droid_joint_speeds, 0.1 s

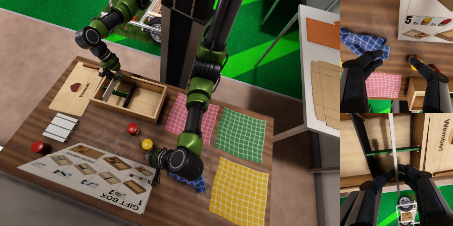R joints -7 -20 116 34 -102 84, 317 -144 135, 3 -9 -100, 32 -94 10, 0, tips 0 -8 144, 12 8 146, -12 8 146. L joints 20 11 86 40 -99 90, 528 310 154, 0 0 -100, 26 -97 0, 59, tips 0 39 145, 12 -37 146, -12 -37 146. Torso joints 790. Base. Camera 590 344 813, -38 -18 -91, -57 82 7

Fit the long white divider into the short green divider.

[0.00, 0.00, -0.08, -0.01, 0.07, -0.04, 1.00, 0.000, 0.000, 0.000, 0.000, 0.000, 0.000, 0.000, 0.000, 0.000, 0.00, 0.00, 0.00, 0.00, 0.00, 0.00, 0.53, 0.000, 0.000, 0.000, 0.000, 0.000, 0.000, 0.000, 0.000, 0.000, 0.000, 0.000, 0.000, 0.00]
